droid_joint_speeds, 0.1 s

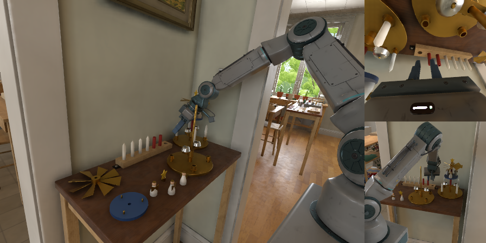R joints 43 46 47 102 -31 19 -16, 672 -24 110, 47 27 -84, -50 87 0, 25. Torso joints 535. Base. Camera 103 500 369, 69 -67 -27, -67 -73 9

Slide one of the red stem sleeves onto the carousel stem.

[-0.39, 0.22, -0.15, -0.39, -0.01, 0.00, 0.11, 0.77, 0.000, 0.000, 0.000, 0.00]
